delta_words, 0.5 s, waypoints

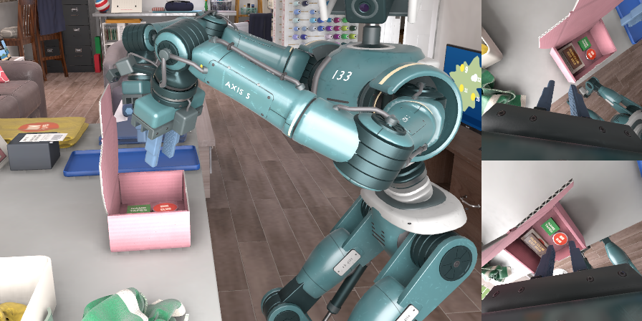R -208 319 1135, 3 99 -15, 28 14 95, 28. L -133 269 846, -24 89 38, 61 -17 77, 28. Base. Camera 485, 0 32 95, 100 0 0

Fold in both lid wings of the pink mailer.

R left 33 up 43 away 76 tipnear 16 cw 45 tipright 18 L left 62 down 8 near 6 tipaway 1 cw 32 tipleft 12 B500500500
